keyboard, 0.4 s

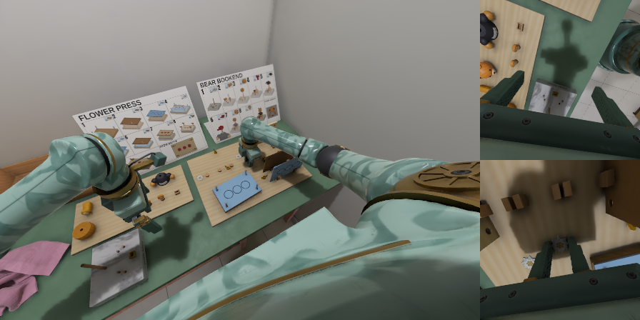R 41 596 450, 1 100 0, 46 0 -89, 27. L -236 407 156, 0 100 0, 55 0 -84, 110. Base. Camera 1441, 0 79 61, 100 0 0

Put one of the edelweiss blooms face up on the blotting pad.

R> r18 q2 x9
